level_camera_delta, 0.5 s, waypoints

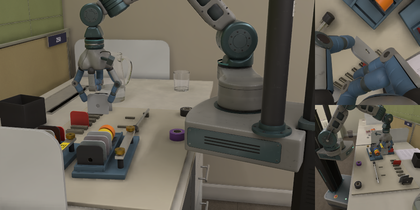R -198 333 1208, -1 100 1, -99 -1 14, 65, tips 0 -43 158, -17 0 123, 0 41 157, 22 0 94. Base. Camera 480, 0 29 96, 100 1 0

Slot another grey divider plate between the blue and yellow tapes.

R530499356499495500485t500507498i493500488m500486496r501500504 B500500500
